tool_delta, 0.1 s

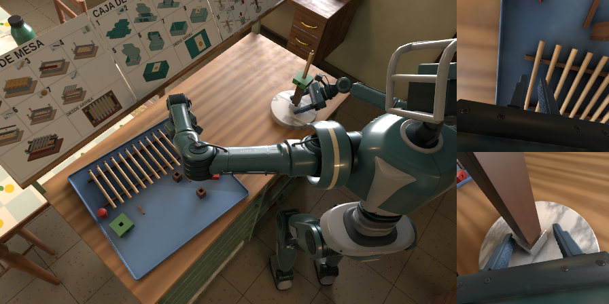R 328 1057 920, -85 53 -6, -7 0 100, 67. L -128 1036 712, 0 100 0, -77 1 -64, 20. Base. Camera 1916, 4 84 54, 100 -4 0

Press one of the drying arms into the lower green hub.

R477498510500494500500 L498503520500501499500 B500500500
